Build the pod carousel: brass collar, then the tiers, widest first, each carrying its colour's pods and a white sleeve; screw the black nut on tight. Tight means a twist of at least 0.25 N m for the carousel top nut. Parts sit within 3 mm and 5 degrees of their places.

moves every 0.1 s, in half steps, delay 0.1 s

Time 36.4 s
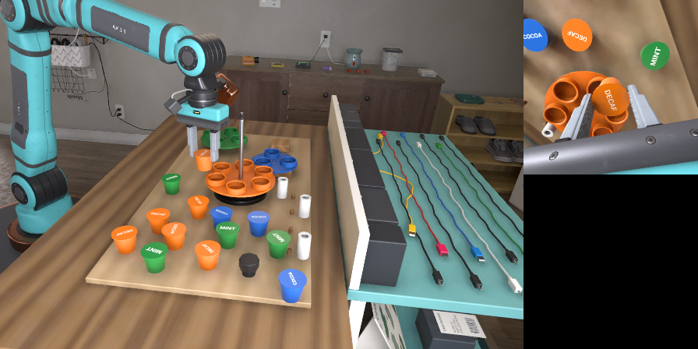C527 R470590454500600500407500536047

R530522505
R515522503
R507512502
hold
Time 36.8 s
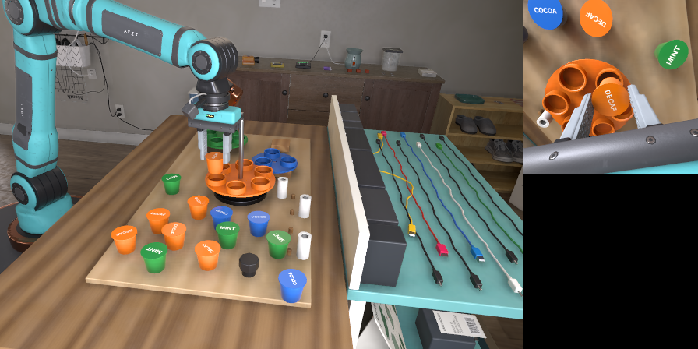C527 R475593455500600500404500527047

hold
R499498502
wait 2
R498506500
R498514500
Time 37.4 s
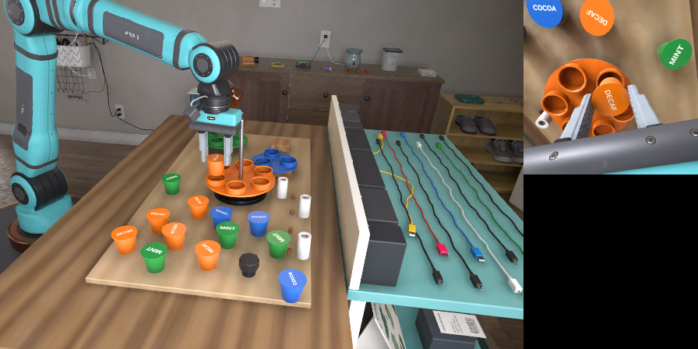C527 R475594455500600500404500527047

R498524500
R499528502
R499526502
R499520502500498500506
